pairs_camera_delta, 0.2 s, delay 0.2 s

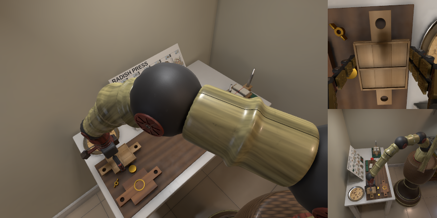R -214 233 817, 8 62 78, -63 -58 52, 101. Camera 801, -8 -62 -78

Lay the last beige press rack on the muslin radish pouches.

position x=+58 y=-58 z=-19 rotation rx=+0.0 ry=+0.1 rz=+0.0 grip=-13
